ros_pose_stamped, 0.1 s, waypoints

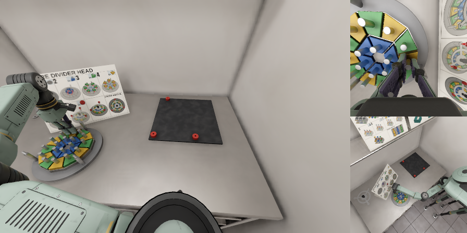R 627 501 68, 0 0 -100, 98 19 0, 11. Base. Camera 239 -2 508, 73 -2 -68, -2 -100 0
pose: {position: {x: 0.6273, y: 0.5006, z: 0.0685}, orientation: {x: -0.635, y: -0.773, z: 0.001, w: 0.001}}
gripper: {position: 0.0107}
base: {forward: 0.0000, left: 0.0000, turn_left: 0.000}

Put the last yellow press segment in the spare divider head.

pose: {position: {x: 0.6283, y: 0.5005, z: 0.0635}, orientation: {x: -0.635, y: -0.773, z: 0.000, w: 0.000}}
gripper: {position: 0.0066}
base: {forward: 0.0000, left: -0.0002, turn_left: 0.000}
